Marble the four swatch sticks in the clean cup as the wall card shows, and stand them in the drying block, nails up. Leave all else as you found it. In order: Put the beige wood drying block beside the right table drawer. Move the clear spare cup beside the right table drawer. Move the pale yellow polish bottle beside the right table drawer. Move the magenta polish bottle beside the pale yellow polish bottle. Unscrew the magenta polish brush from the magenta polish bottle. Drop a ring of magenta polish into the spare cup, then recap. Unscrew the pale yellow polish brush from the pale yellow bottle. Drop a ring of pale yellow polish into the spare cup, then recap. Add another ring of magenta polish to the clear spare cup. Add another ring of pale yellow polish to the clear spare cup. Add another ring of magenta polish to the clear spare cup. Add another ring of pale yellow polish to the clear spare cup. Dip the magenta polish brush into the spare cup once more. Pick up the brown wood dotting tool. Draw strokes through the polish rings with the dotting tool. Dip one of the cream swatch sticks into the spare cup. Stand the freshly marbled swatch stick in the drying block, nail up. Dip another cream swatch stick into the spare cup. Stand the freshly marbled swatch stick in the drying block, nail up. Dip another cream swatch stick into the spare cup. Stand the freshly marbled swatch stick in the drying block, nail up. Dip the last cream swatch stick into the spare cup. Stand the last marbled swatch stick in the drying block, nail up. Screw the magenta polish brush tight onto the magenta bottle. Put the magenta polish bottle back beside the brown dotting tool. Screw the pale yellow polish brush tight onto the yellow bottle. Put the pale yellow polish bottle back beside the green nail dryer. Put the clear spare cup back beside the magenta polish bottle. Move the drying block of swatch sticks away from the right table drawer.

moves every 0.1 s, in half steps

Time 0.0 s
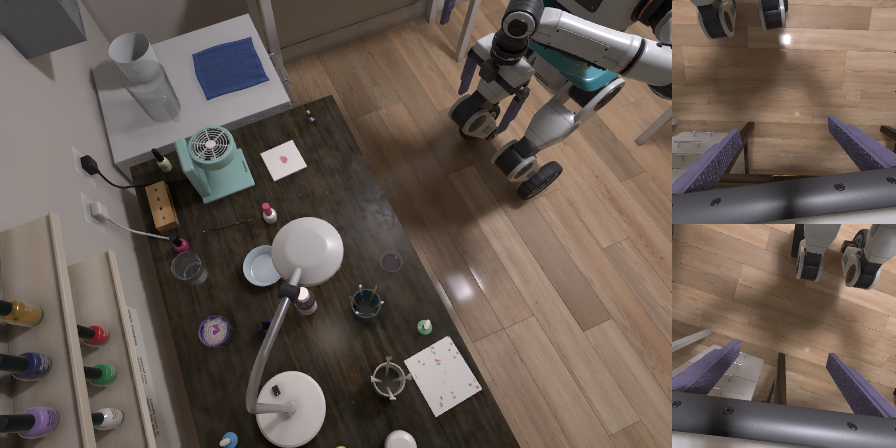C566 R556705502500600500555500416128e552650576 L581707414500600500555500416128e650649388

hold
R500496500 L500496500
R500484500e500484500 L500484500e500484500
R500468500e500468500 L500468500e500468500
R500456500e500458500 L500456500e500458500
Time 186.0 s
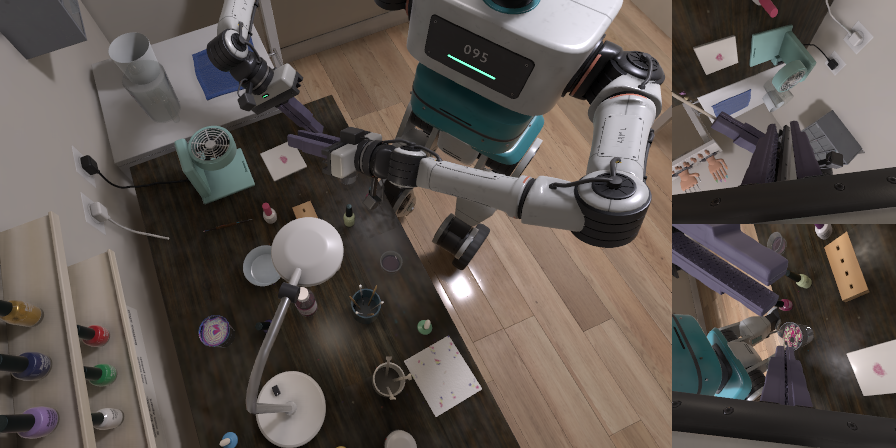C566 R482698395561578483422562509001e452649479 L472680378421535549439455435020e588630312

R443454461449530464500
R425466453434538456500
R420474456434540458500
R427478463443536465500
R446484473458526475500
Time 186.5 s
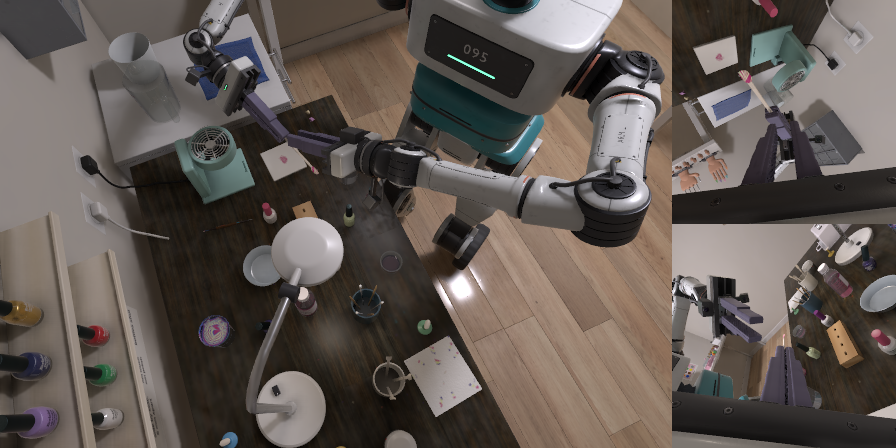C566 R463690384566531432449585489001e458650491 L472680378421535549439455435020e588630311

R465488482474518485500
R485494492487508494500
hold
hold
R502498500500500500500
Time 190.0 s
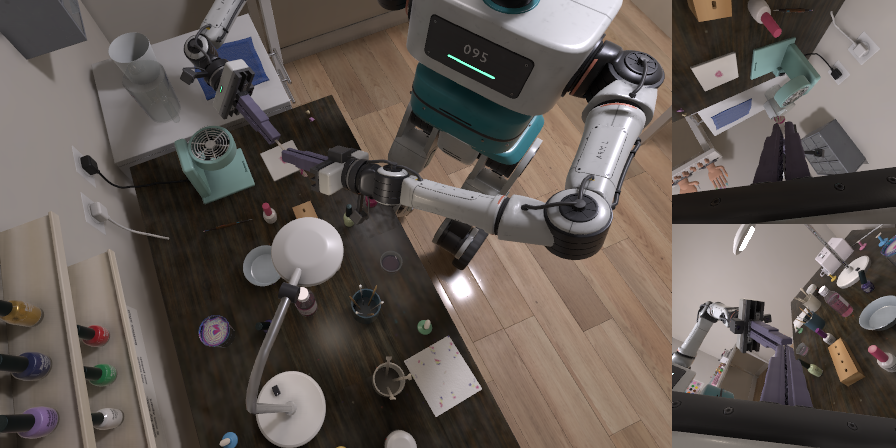C566 R460688383564522426452587484001e458650492 L466692376421535550439455435005e584644312

hold
hold
R500500500500500500517
hold
hold
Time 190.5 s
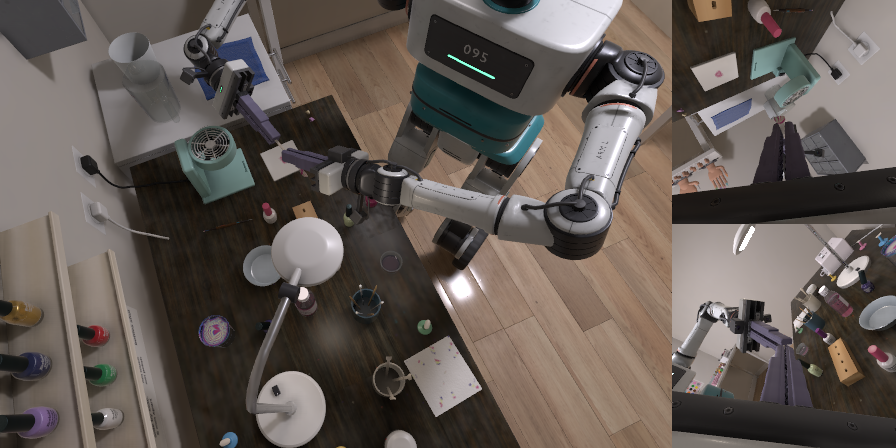C566 R460688383564522426452587484001e458650491 L466692376421535550439455435005e584644312

hold
hold
hold
hold
hold
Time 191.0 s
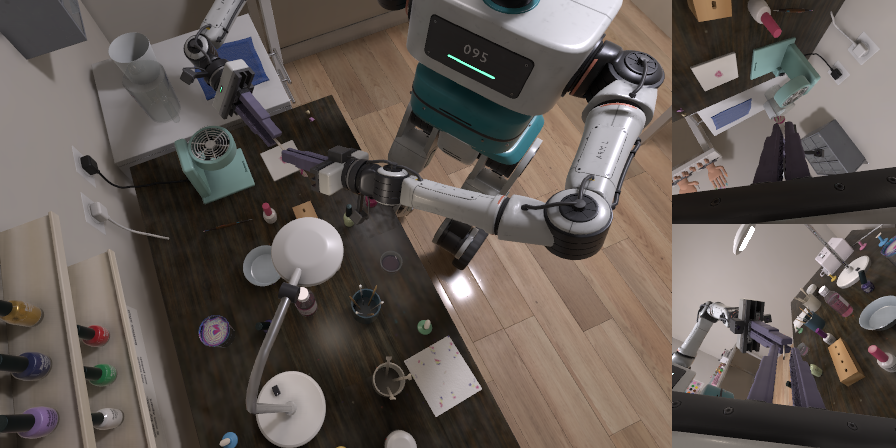C566 R460688383564522426452587484018e458650491 L466692376421535550439455435005e584644312

Le502510498
hold
Le503520496
hold
Re498498500 Le506528497
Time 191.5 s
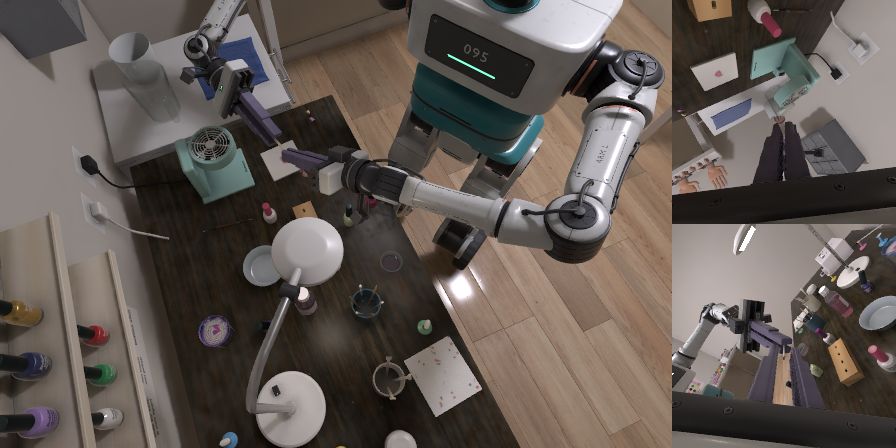C566 R460688383564522426452587484018e458650492 L466692376421535550439455435005e584647311

Le508538497
Le508550499
Le512560500
L500500500e513570504
Le511576511
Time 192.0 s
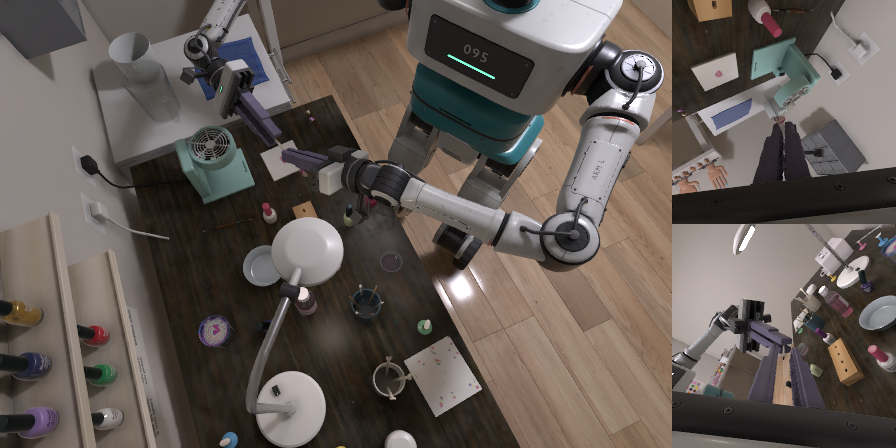C566 R460689383564522426452587484018e458650491 L466692376421536550439455435005e587661311

Le510580517
Le507580525
L503502494e511572525
L514506482e522546511
L529504476496504501500e531518494
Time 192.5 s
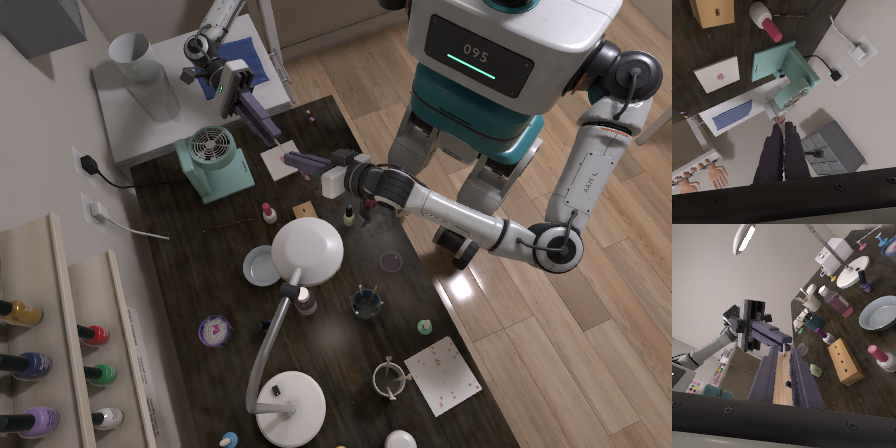C566 R460688383564522426452587484018e458650491 L468692373421536549439455435005e591680316

L548496478490512501500e536494481
L557480503478526501500
L560450547462546501500
L560432577447558499500
L561434581441562498500
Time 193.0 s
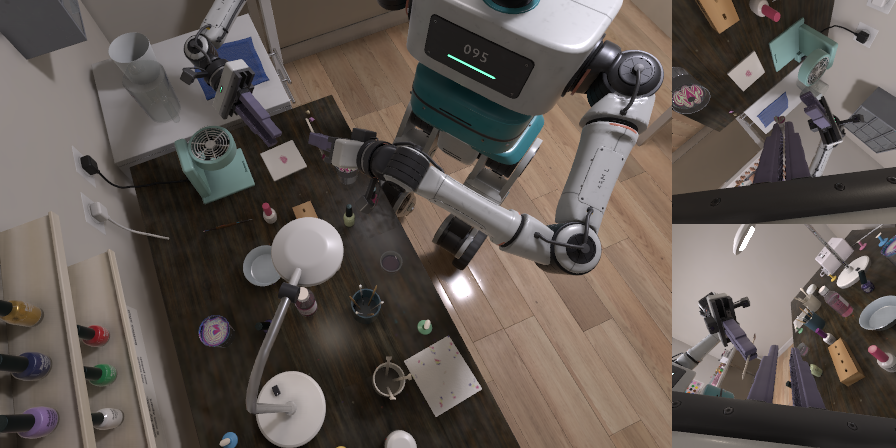C566 R460688383564522426452587484018e458650491 L482683380437550560425441471005e591668311

L563450562437564498500
L563472532433564497500
L557494503429560497500
L550514479423558500500
L530540466424550504500
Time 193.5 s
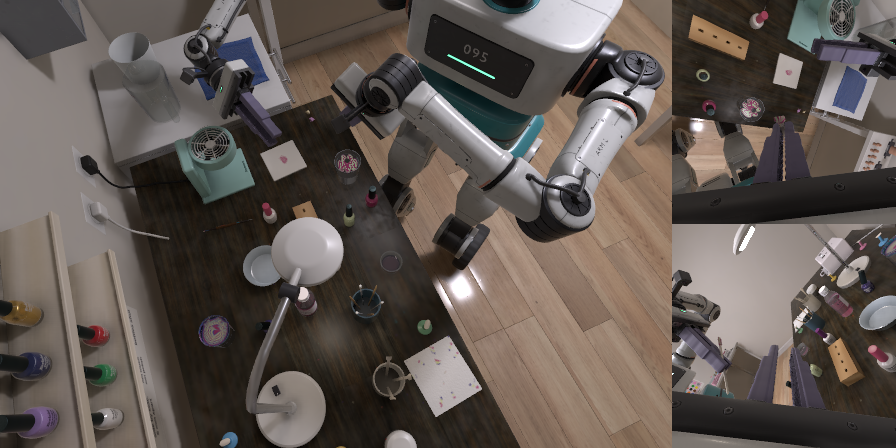C566 R460688383564522426452587484018e458650491 L498679385471589535434455560005e576641317

L496570456427538511500
L468596454434528521500
L450608456445518525500
L442610457451512529500
L440608459454512530500
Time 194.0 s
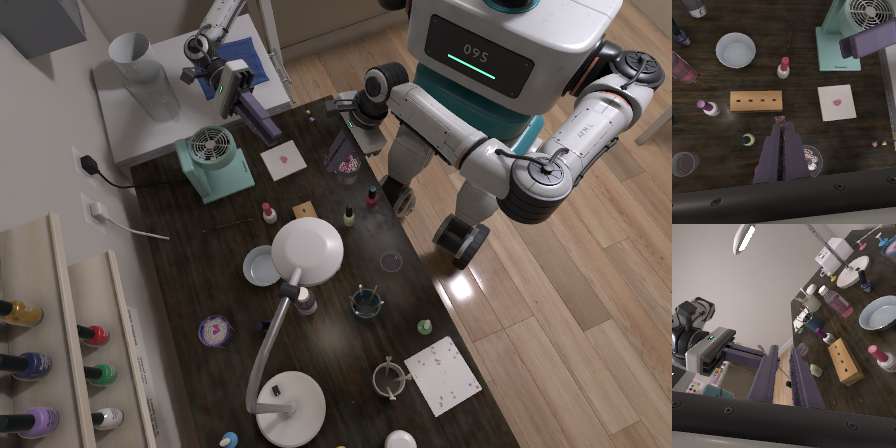C566 R460688383564522426452586484018e458650491 L489703374459591494453485587005e568638323

L441594465461510527500
L440572470472508520500
L440552471481504512500
L440534473493502507500
L451524480
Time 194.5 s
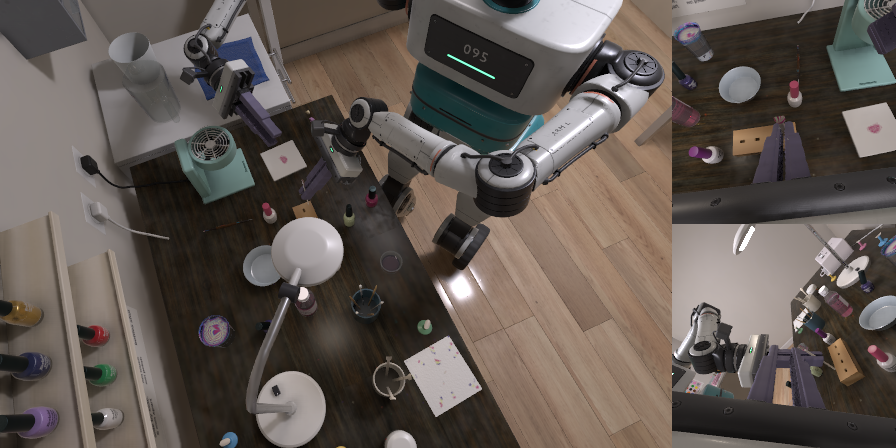C566 R460688383564522426452586484018e458650491 L472721365445580476461501592005e561646330

L474524489
L492522499
hold
hold
hold
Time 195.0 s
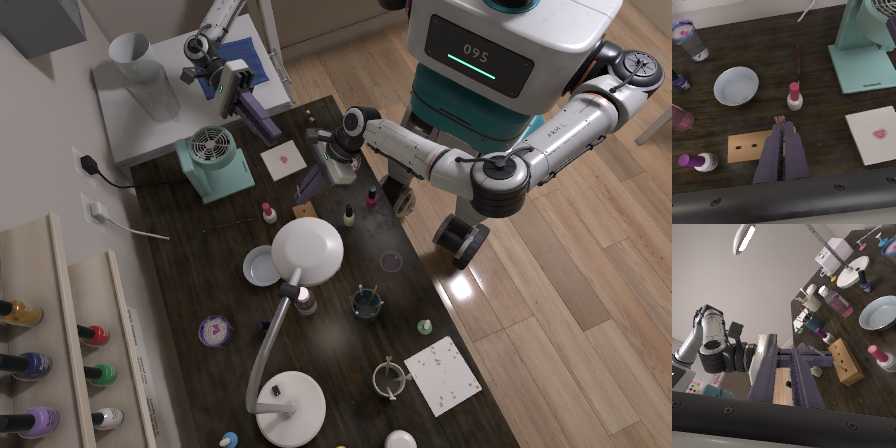C566 R460688383564522426452586484018e458650491 L470724364444580477461500592005e560649331

hold
hold
hold
hold
hold
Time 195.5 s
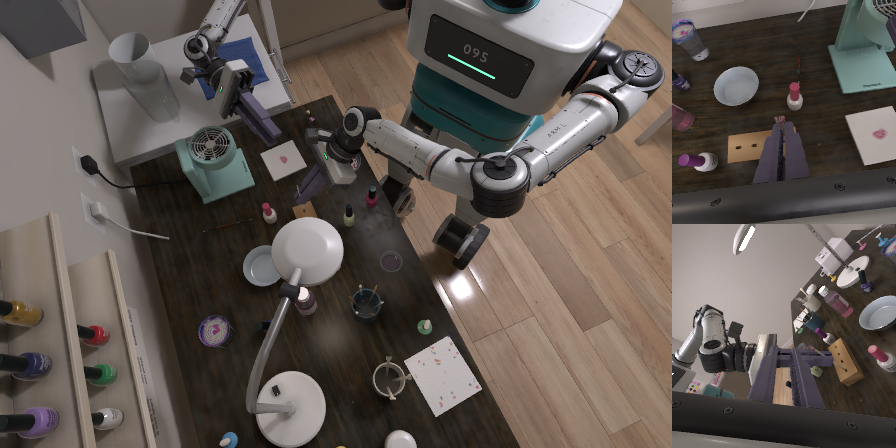C566 R460688383564522426452587484018e458650491 L470724364444580477461500592005e560649331

hold
L502502498
L502504498498500500500
L500506498
L500508500
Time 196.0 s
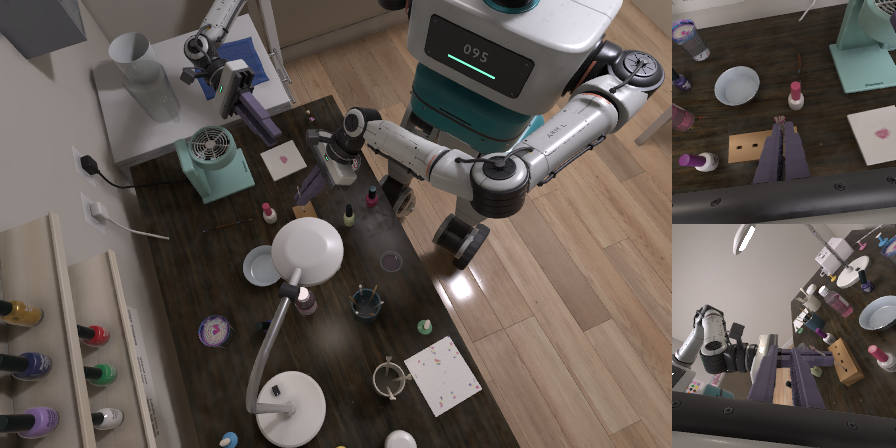C566 R460688383564522426452587484018e458650491 L470725364444580476461500592005e560649331

L500510500
L500510500
L500510500
L500510500
L500508500
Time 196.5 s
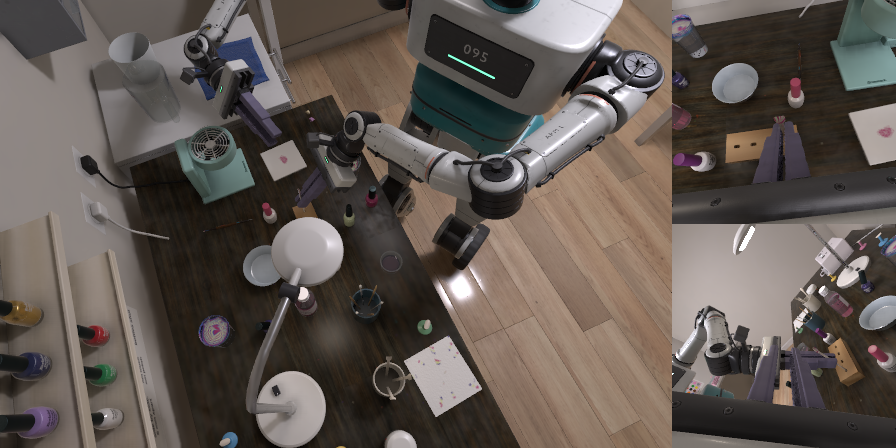C566 R460688383564522426452587484018e458650491 L470728364444580476461500592005e560651332

L500504500
L500502500
hold
hold
hold
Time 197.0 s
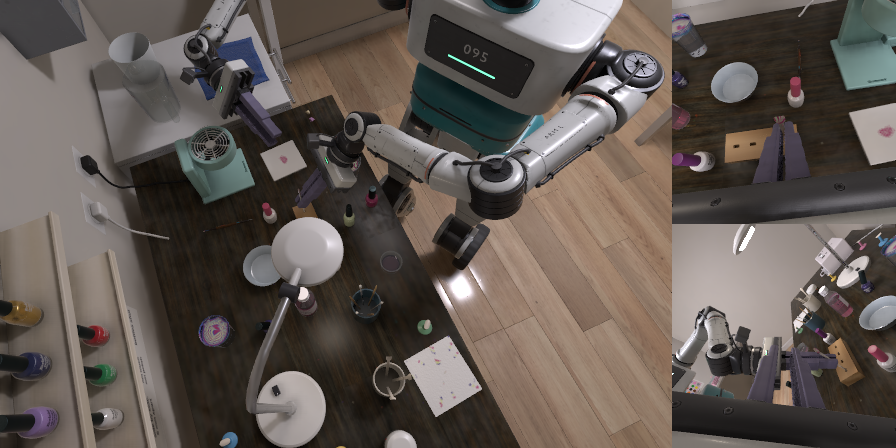C566 R460688383564522426452587484018e458650491 L470728364444580476461500592005e560651332

L500506500
L500514500
L500516500
L500512500500500500510
L500508500
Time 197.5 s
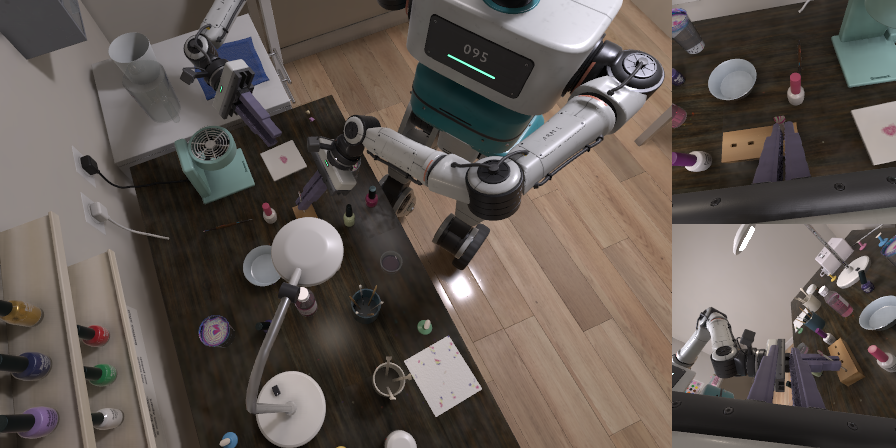C566 R460688383564522426452587484018e458650491 L470731364444580476461500592005e560653332

hold
hold
L502498502
L513490504
L525480509e505480491
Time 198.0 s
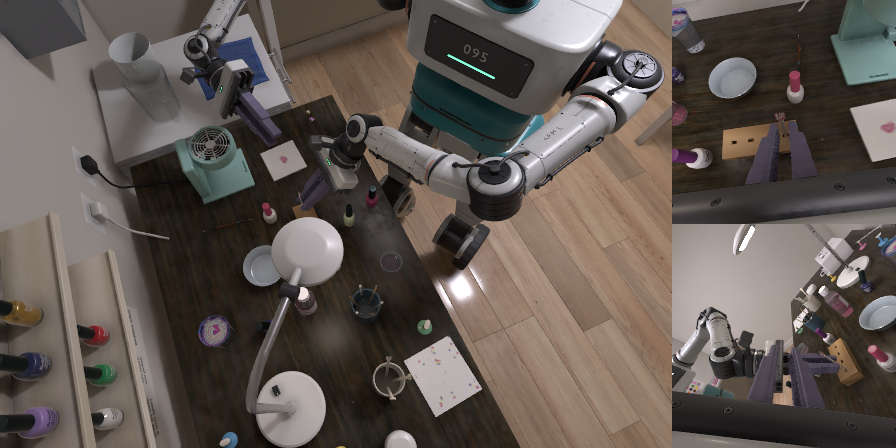C566 R460688383564522426452587484018e458650491 L471731364444580476461500592015e560653332

L540466515
L554456513502498500513
L563452488504492498500
L565450457504488498500
L565448429505484495500e562458446
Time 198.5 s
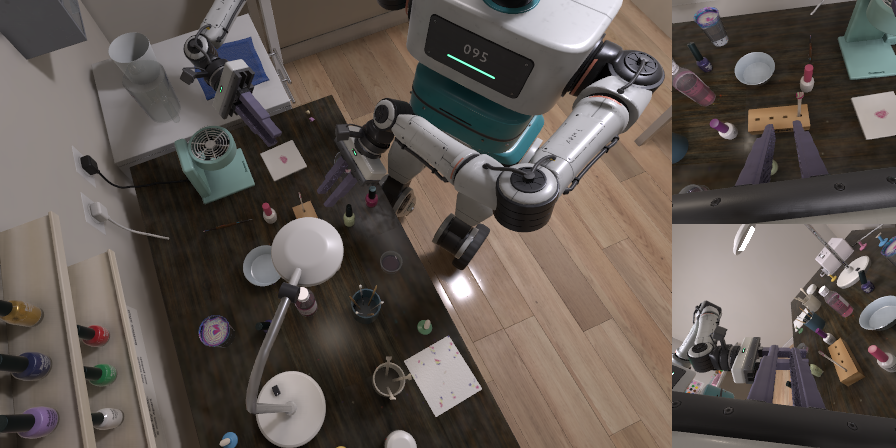C566 R460688383564521426452587484018e458650491 L485719362446580475456499590028e568644323

L569446410505480495500e573454444
L570446402505478495500e586456445
L570446402507478493500
L568448400507476493500
L567450396507472493500
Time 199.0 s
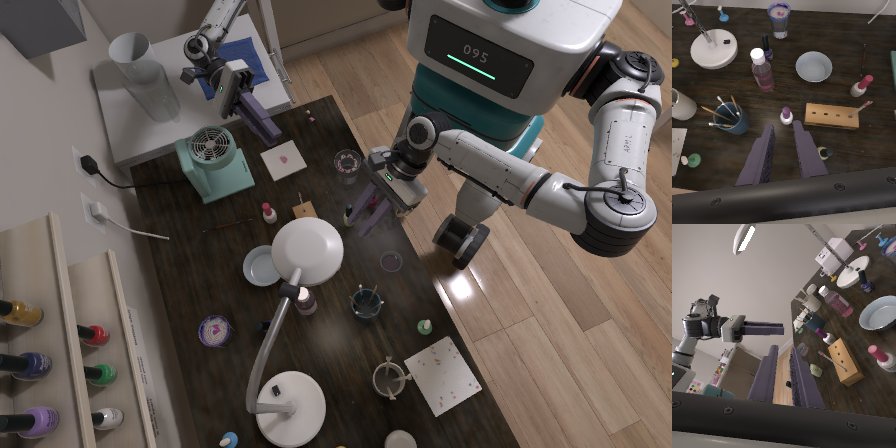C566 R460688383564521426452587484018e458650491 L506703334456584469438496578028e591634309

L566460391507462493500
L562470385507454493500e561482486
L555484380507444493500e541486493
L551494376505436493500
L540504374503436492500
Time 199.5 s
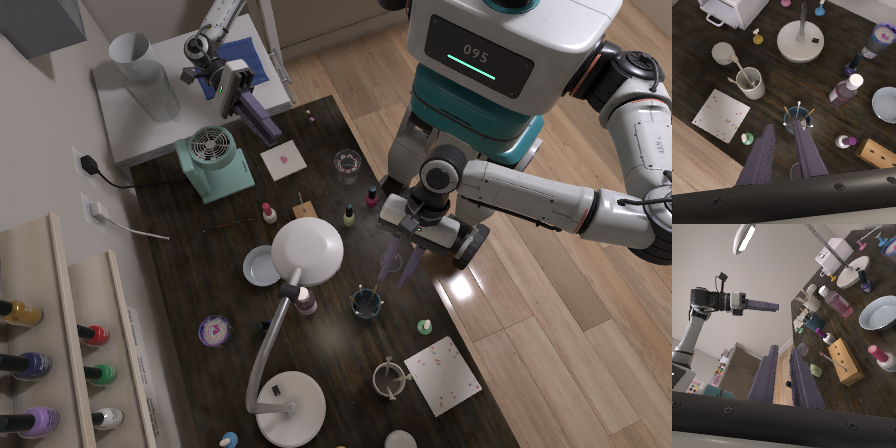C566 R460688383564522426452587484018e458650491 L521698302479589459408496538028e606631305

L526510374503440494500
L510518374501448496500
L498522375498458496500
L487524383496466497500
L482526395496472499500
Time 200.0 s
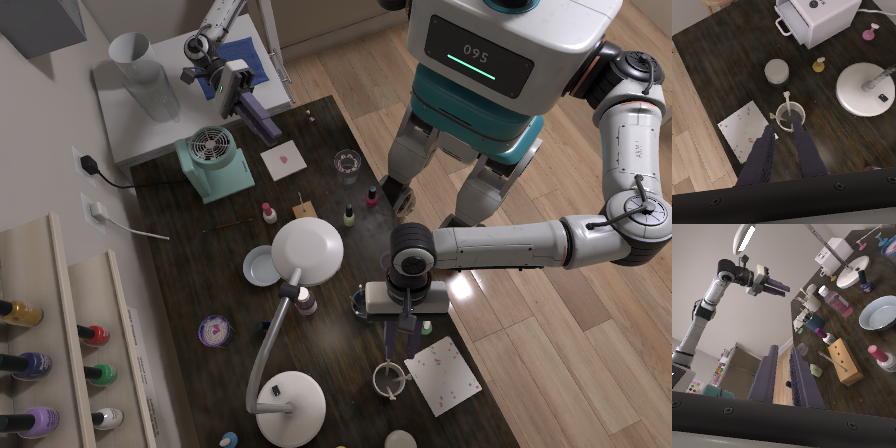C566 R460688383564522426452586484018e458650492 L523702272500590456400500499028e598635306

L484532419496482501500
L491538443496490501500
L495534464496496501500
L496524482
L497514494
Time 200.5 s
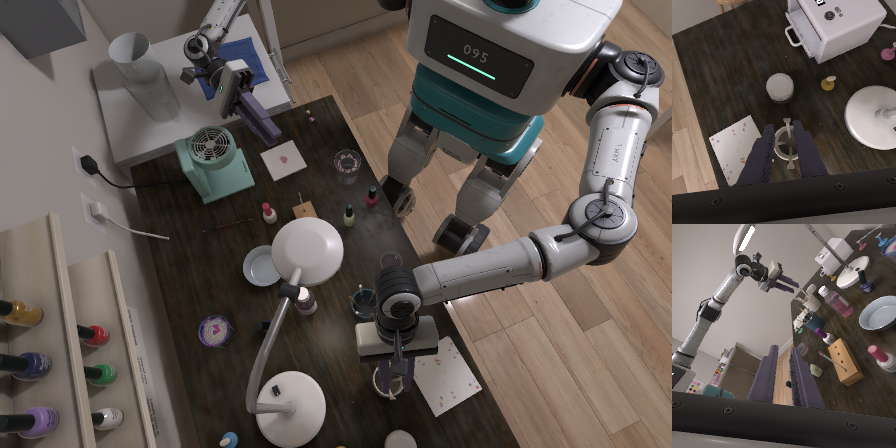C566 R460688383564522426452586484018e458650492 L521711258505589455401500489028e589642309

hold
L500500500
hold
R502500498502500498508 L500502498
R511498489507504493500 L497512492500504500500
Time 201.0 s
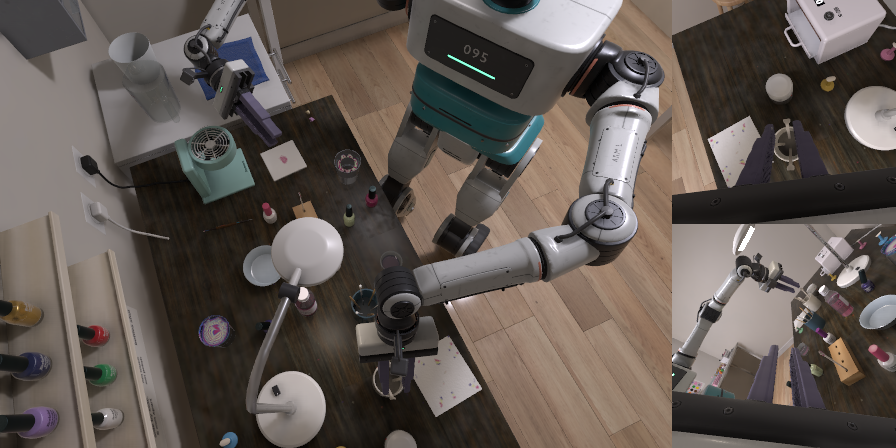C566 R460688383564522426454587485018e458650491 L521712257505589455401500490028e590642309

R523494475514506484500 L496524486500506500500
R542488454527510472500 L498532484
R560486434539514461500 L500534484500504500500
R571484422547518456500 L500528486
R571482422548520453500 L500522488
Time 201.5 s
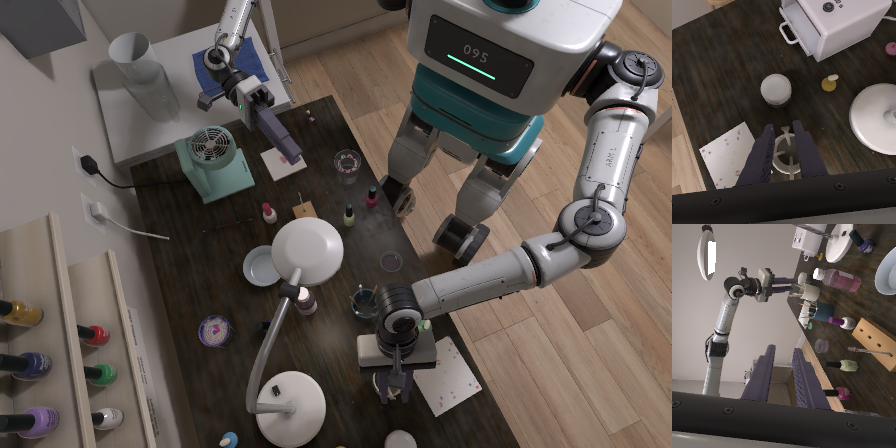C566 R475685367562526426484597520026e456651488 L521720253503589455400500493028e589647309

R562482433543518458500e481496462 L499510494
R550486447534514465500 L500502498500500500481
R536492463523510475500 L500500500
R521496477514506484500
R509496491507502493500
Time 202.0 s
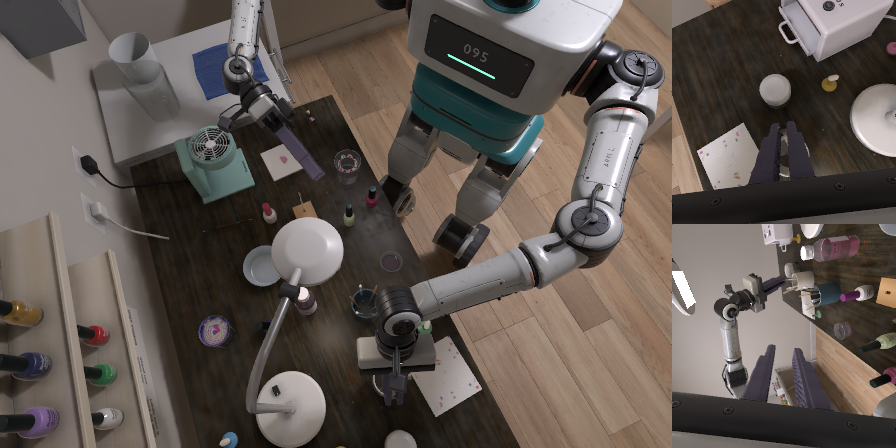C566 R486682356562528427510590543026e452651479 L521720253503589455400500493010e588647309

R502498498 L502500500500500500497
R500500500
L500498500
L500484500
L500464500
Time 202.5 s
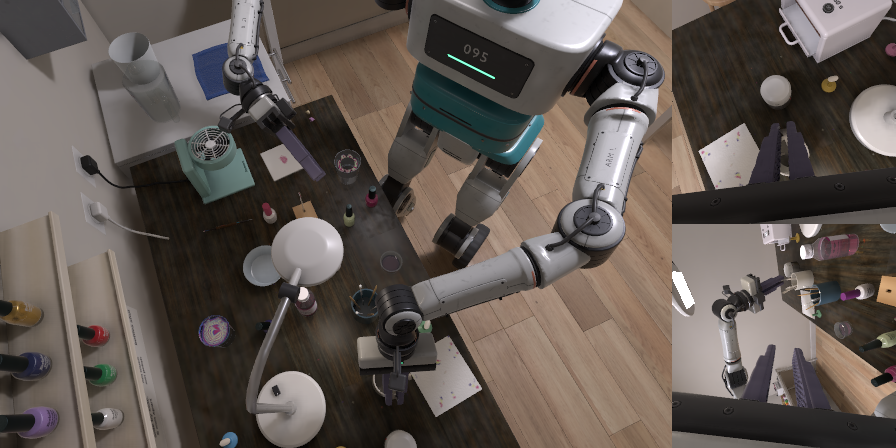C566 R486682355562529427510590543026e452651479 L521718253503589455400500493010e588647309

L500436500
L498414502
L498404512506496503500
L496404529517492510500
L490420566543482523500
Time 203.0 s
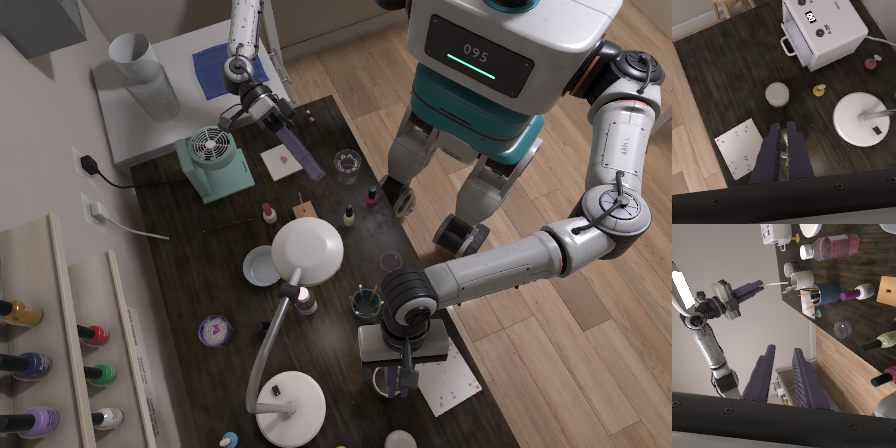C566 R486682356562528427510590543026e452651479 L520697256501592460401497490010e590636309

L483440605567472534500
L480460628581468532500
L477474636588468527500
L478484640592468522500
L478492642593470518500
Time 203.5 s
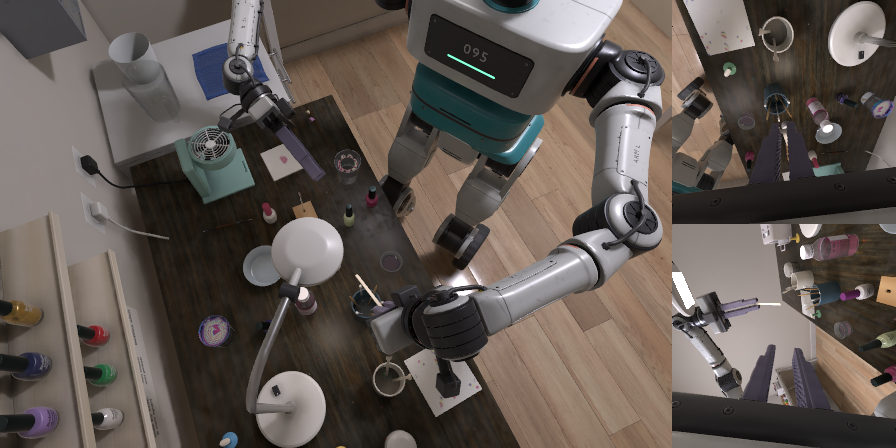C566 R486682356562529427510590543026e452651479 L514685293474590534412492453010e594639307

L480502642594472512500
L480514638594474508500e539592489
L482532623585480505500e534602498
L486544607573488501500
L479534587552494499500
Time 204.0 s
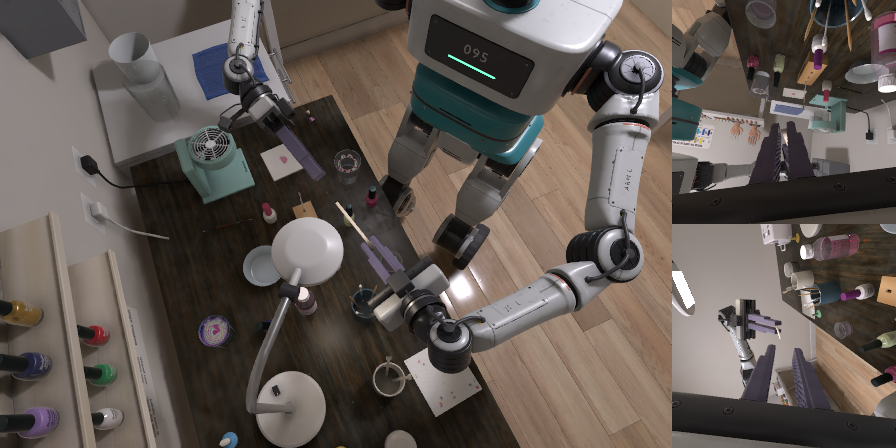C566 R486682356562529427510590543026e452651479 L510691323460547578421526444010e603663306

L475516570530496498500
L476502547514498498500
L481496527
L489496511
hold
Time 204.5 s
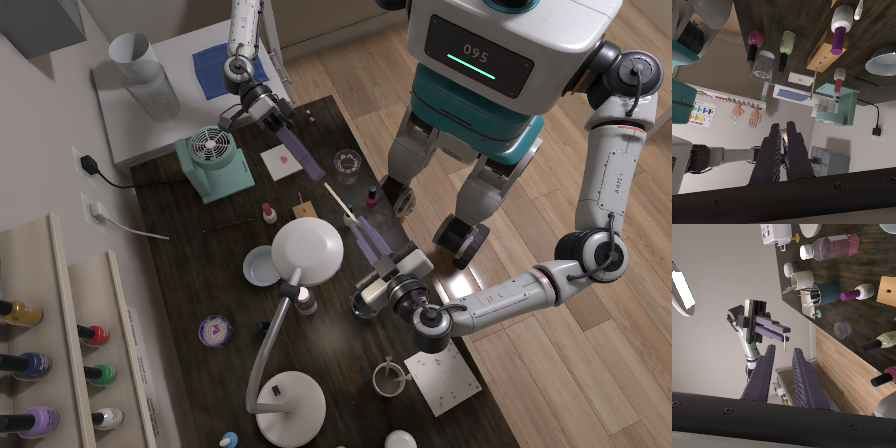C566 R486682356562529427510590543026e452651479 L504692335459536584422534447010e601669308

hold
hold
hold
L495498507
L488496514
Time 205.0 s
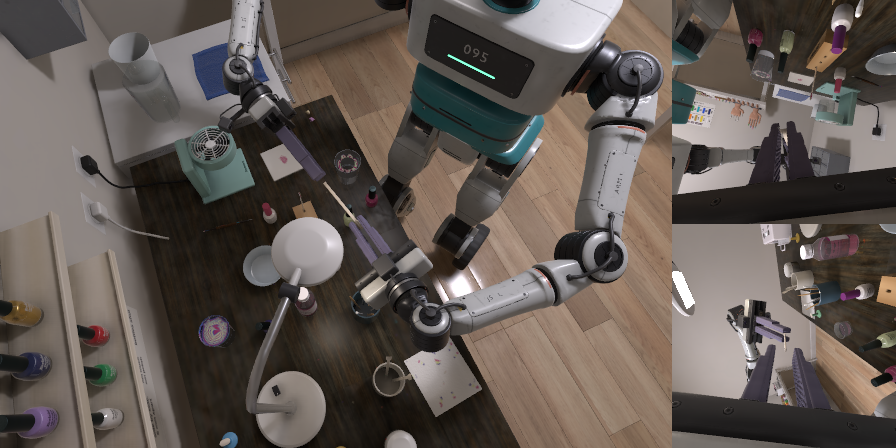C566 R486682356562529427510590543026e452651479 L504692335459536584422534447010e601669308

L482492520
L481492523
L484492520
L490494513
hold
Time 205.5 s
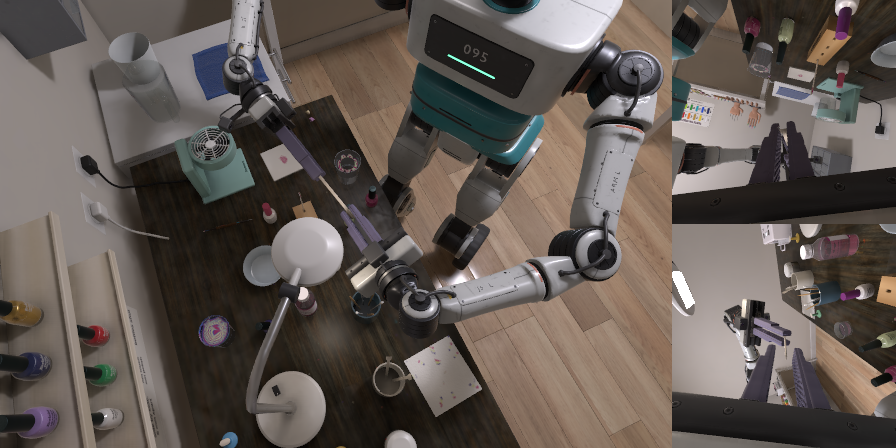C566 R486682356562529427510590543026e452651479 L500690340459536584422534447010e598668308

L498500502
R500500500500500500474
hold
hold
hold
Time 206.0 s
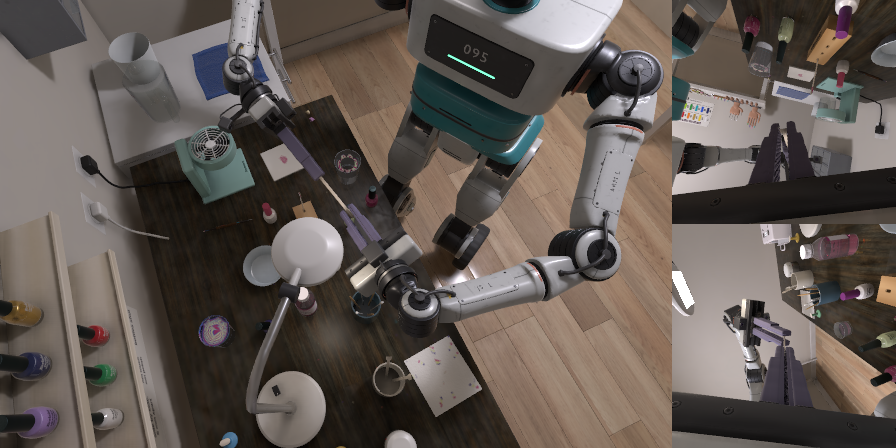C566 R486682356562529427510589544001e452651479 L499690340459536584422534447010e598668308

hold
hold
L500502500500500502517
hold
hold
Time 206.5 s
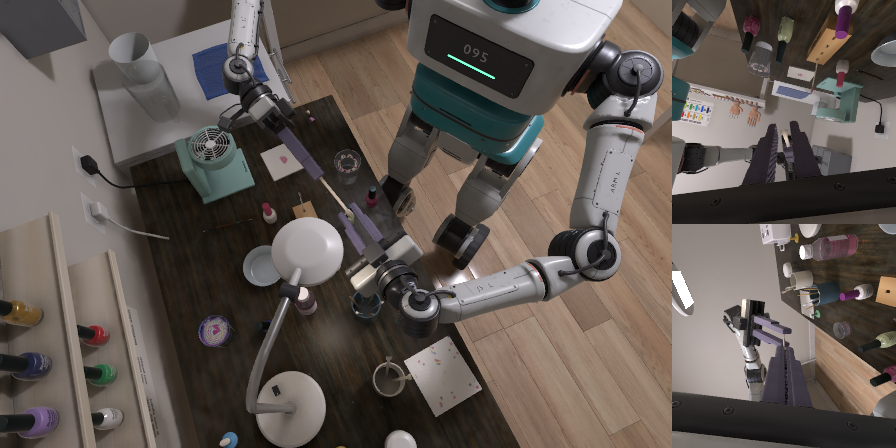C566 R486682356562529427509589544001e452651479 L500690340459536584422534447027e598669308

hold
hold
hold
R495498507 L501500496
R486494516 L509502489
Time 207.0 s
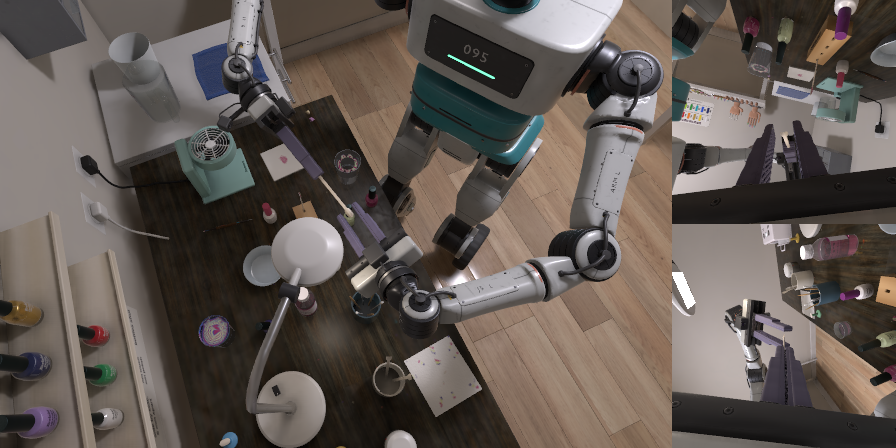C566 R485682356562529427510590543001e452651479 L500690340459536584422534447027e598669308

R478492533501496504500 L514506482
R473492554501488510500 L519510477
R480502567501470524500 L519508477
R499520573503448542500 L514506484
R514534575505432554500 L509504491
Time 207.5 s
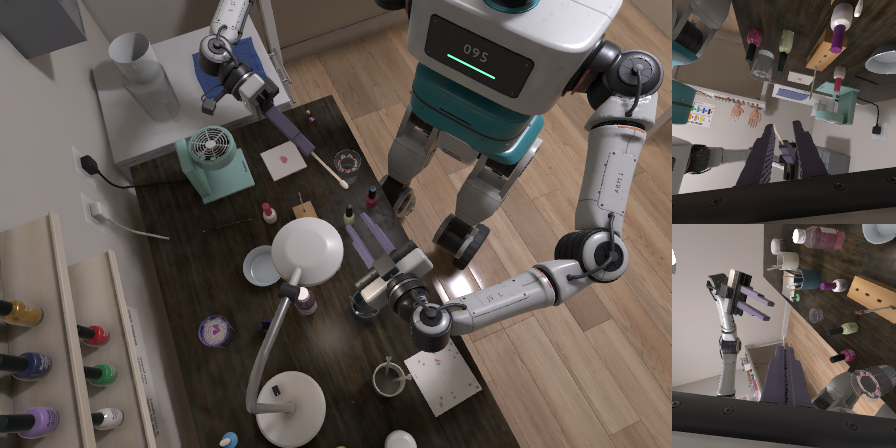C566 R481683373571545446477587543001e453649482 L504692335459536584422533447027e601669308

R516540577505428558500
R512540577505428558500e487480459 Le500500500
R508538578505428556500
R504542562504440546500
R503552538502462530500
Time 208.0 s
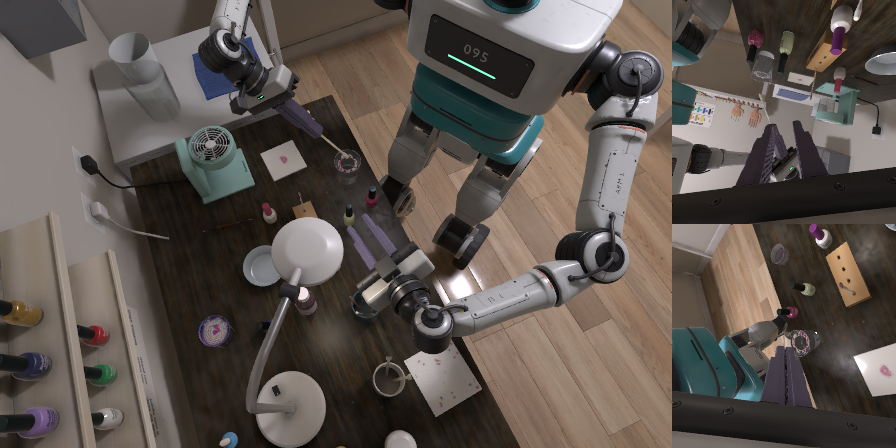C566 R483693390562578488424563516001e450645473 L505692334459536584422534447027e601669308

R500550518502482514500
R501538506
R500522502500498502500
hold
R500502500 L500500500
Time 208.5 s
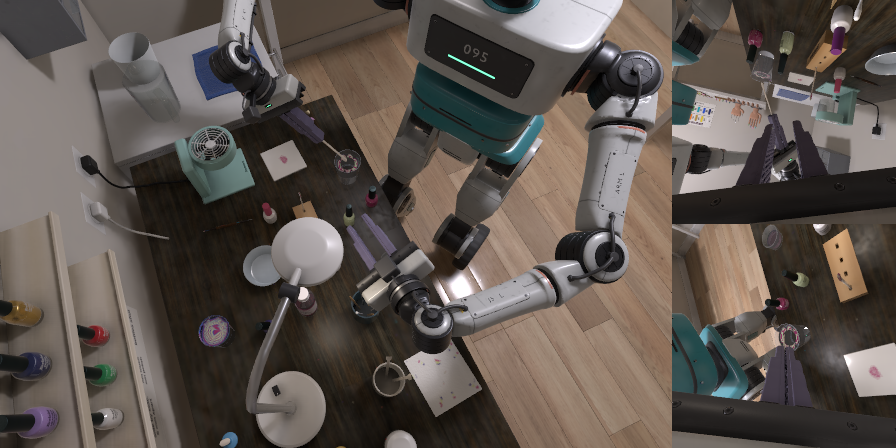C566 R483702393557582493419557509001e450647473 L504692334459536584422534447027e601669308

hold
hold
R500512500 L493500511493500505493
R500524500 L485498524483498512500
R500530500 L473498544471496524500
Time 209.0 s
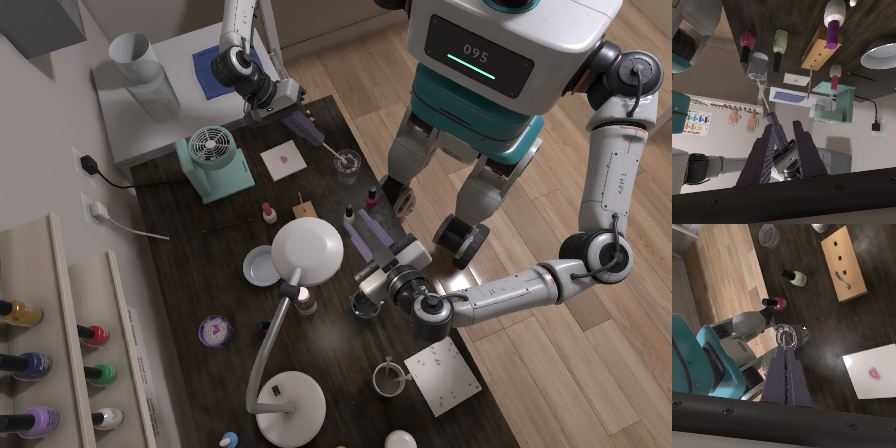C566 R483704393557582493419557509001e450647472 L503692337457539581421527445027e603669307

R500528500500502500500 L464496561458494534500
R502524500 L451494577447494543500
R502520500 L445490586440492550500
R502520500 L446486584442492550500
R504522499 L453484577447494545500
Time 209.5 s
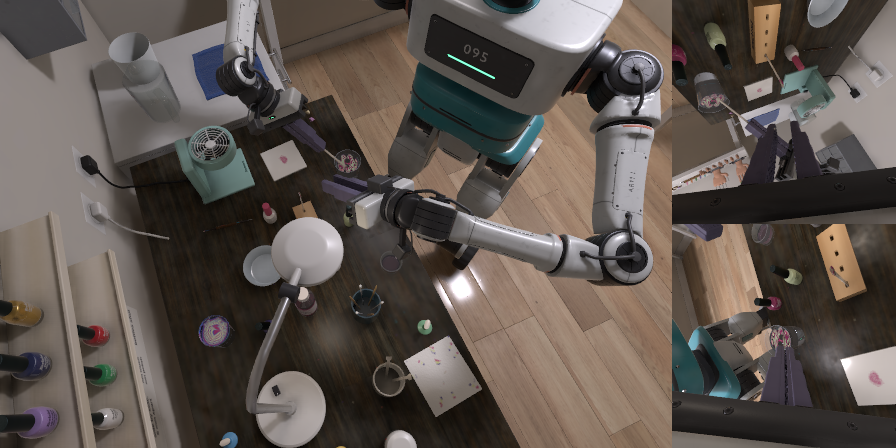C566 R484712393557582493419557510001e450649472 L489690359432551552428461443020e608665305

R504520499 L462486563457496538500
R502516500 L470488550467496528500
R502510500500500500500 L478492535479496521500
R500502500 L487494522486498514500
R500486498 L493498509
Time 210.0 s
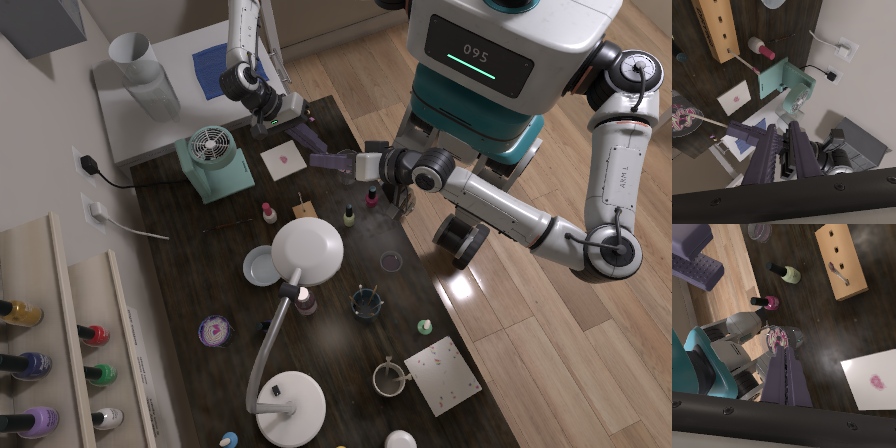C566 R485714393557582493419557510001e450650472 L483687370420546539440435454020e602661306

R500468498 L498500500496500502500
R500450500 L500500498
R498438500498500498500 L500500498500500500500
R495436491487506494500
R489444475472512489500
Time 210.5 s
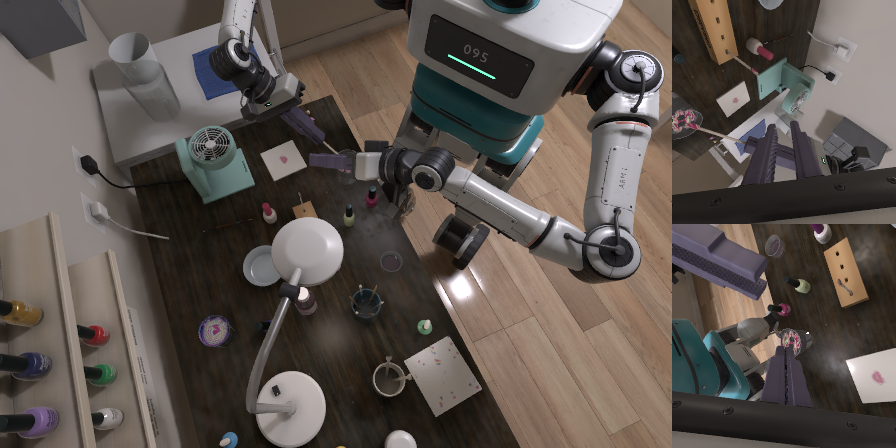C566 R484700391559580485421560508001e450647474 L482687370420546538440434454020e601662306

R483468460449522480500
R475488447430528475500
R468498444424532472500
R465498444426534473500
R464498452434532476500
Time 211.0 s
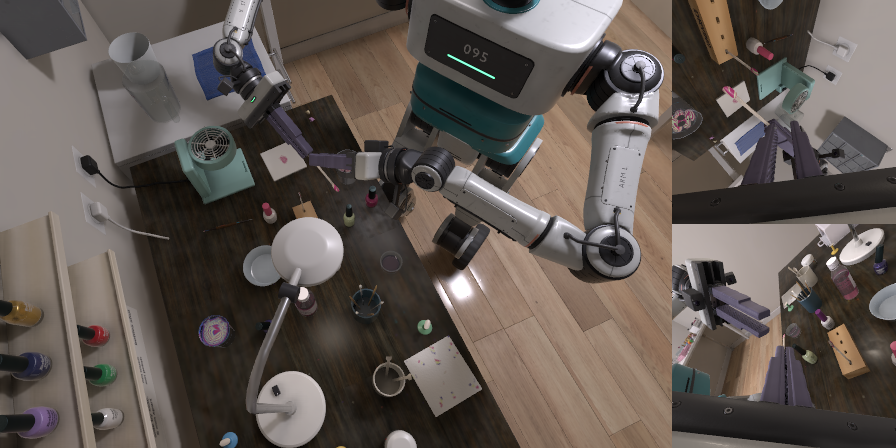C566 R476696377561537430436575484001e458649492 L482687370420546538440434454020e601662306

R465498462443526481500
R474498473458520485500
R484498482473514491500
R493498491485508496500
hold
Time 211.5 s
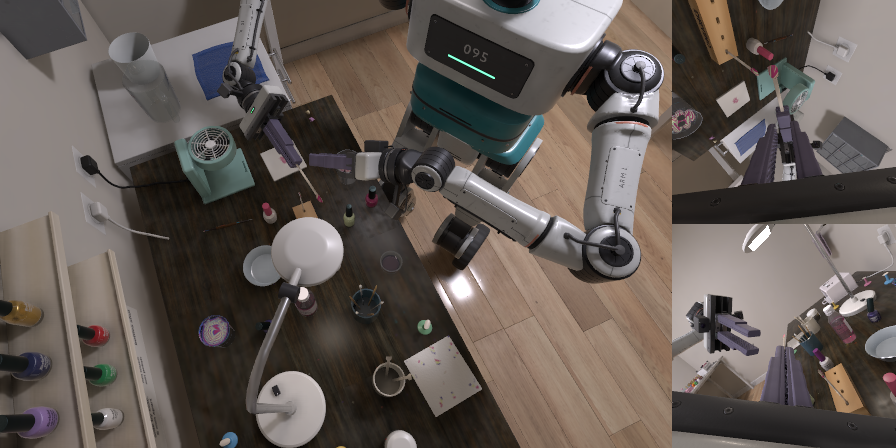C566 R471696372553510416440575471001e457653490 L482687370420546538440434454020e601662306

hold
hold
hold
hold
hold
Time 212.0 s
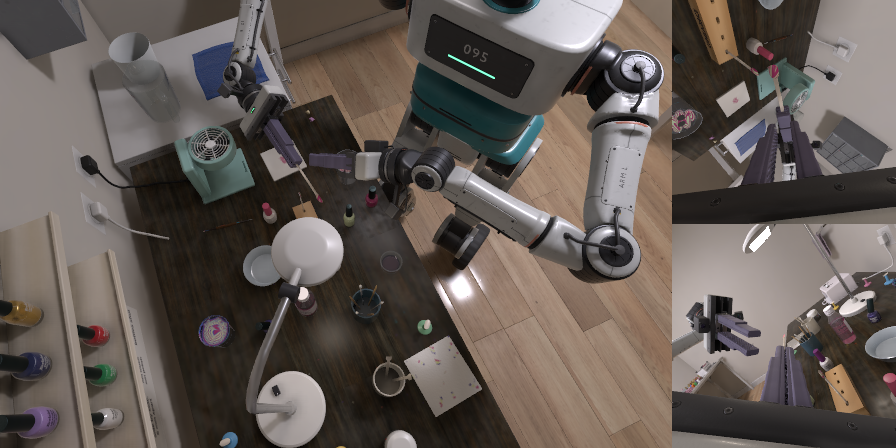C566 R471696372553509416440575471001e457653490 L482687370420546538440434454020e601662306

hold
hold
hold
hold
L494508499
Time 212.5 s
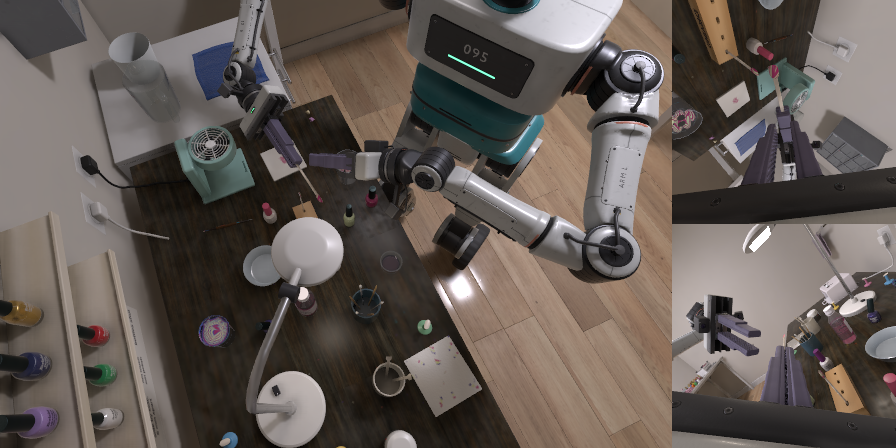C566 R471696372553509416440575471001e457653490 L482687370420546538440434454020e601662306

L487516494
L481526490
L478530487
L476532487
L476528489
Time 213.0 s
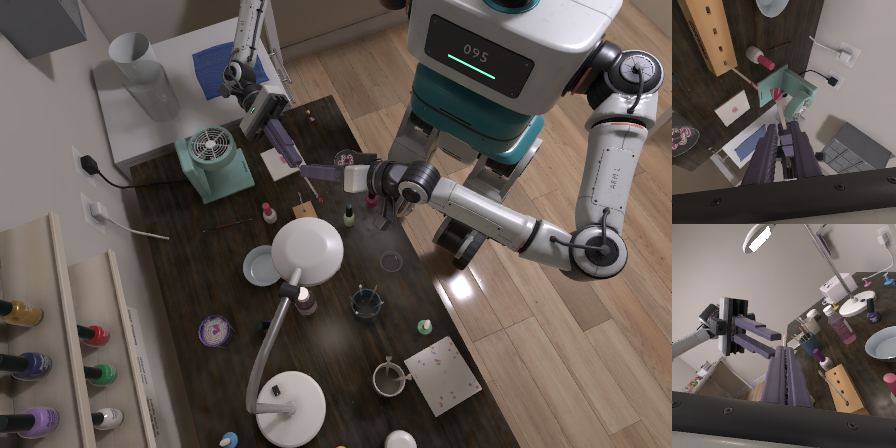C566 R471696372553509416440575471001e457653490 L477694367420546539440434455020e598665307

L483522490
L489514491
L496508497
hold
hold
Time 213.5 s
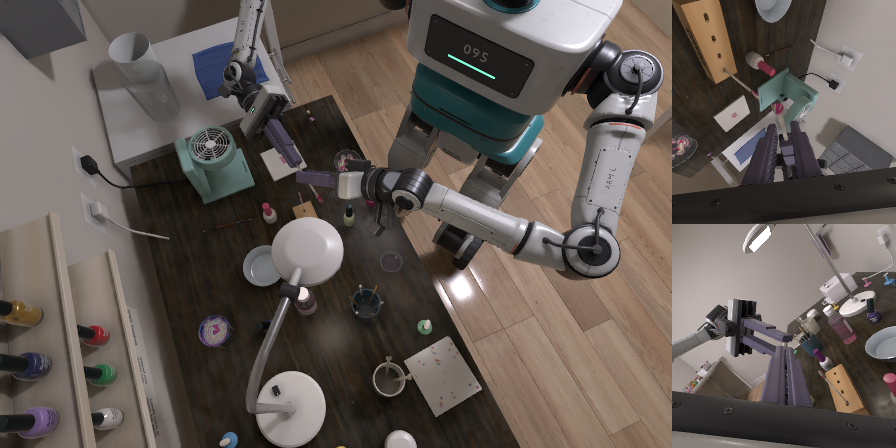C566 R471696372553509416440575471001e457653490 L475698365420546538440434454020e597666308

hold
L500500500500500500480
hold
hold
hold
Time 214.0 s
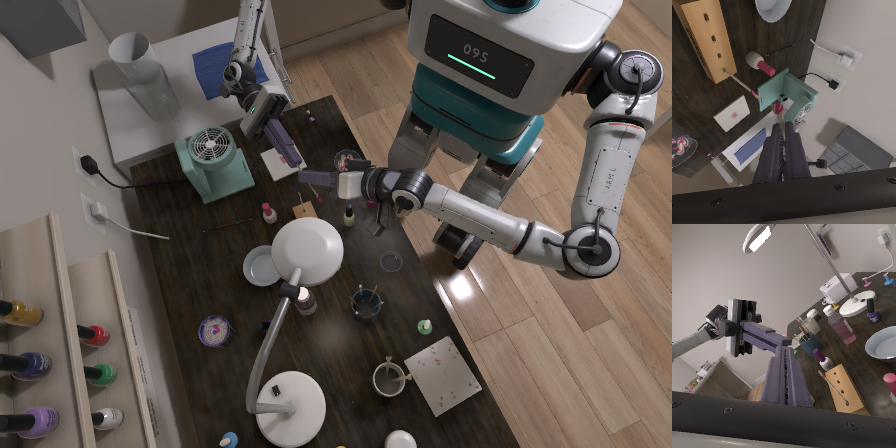C566 R471696372553509416440575471001e457653490 L475698366420546538440434454005e597666308

hold
hold
hold
hold
R500500500500500500517
